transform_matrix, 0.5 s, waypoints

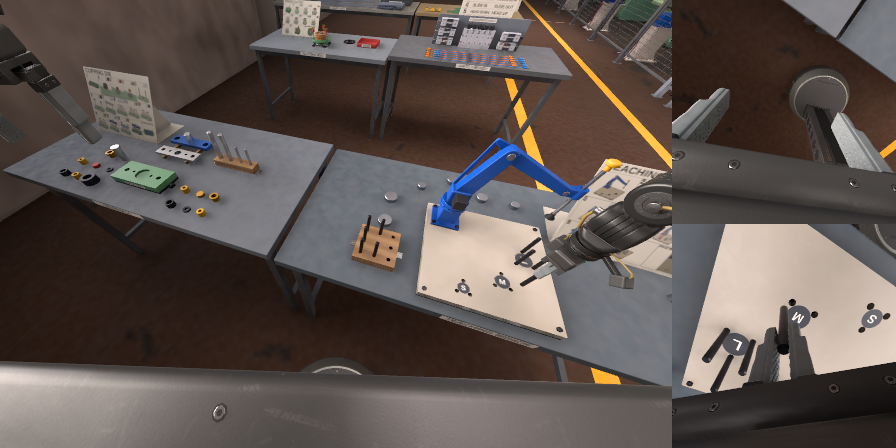R 404 -543 117, 0 0 -100, -42 91 0, 11. L 420 435 491, 0 0 -100, 0 -100 0, 110. Base. Head 2 52. Camera 125 2 672, 61 2 -79, 3 -100 0
right matrix: -0.909 -0.416 0.003 0.404 -0.416 0.909 0.000 -0.543 -0.003 -0.001 -1.000 0.117; gripper: 0.011
left matrix: 1.000 0.000 0.000 0.420 0.000 -1.000 0.000 0.435 0.000 0.000 -1.000 0.491; gripper: 0.110
base: 0.000 0.000 0.000
head: 0.031 0.916

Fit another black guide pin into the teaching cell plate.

right matrix: -0.907 -0.422 0.001 0.404 -0.422 0.907 0.006 -0.528 -0.004 0.004 -1.000 0.097; gripper: 0.000
left matrix: 1.000 0.000 0.000 0.420 0.000 -1.000 0.000 0.435 0.000 0.000 -1.000 0.492
base: 0.000 0.000 0.001
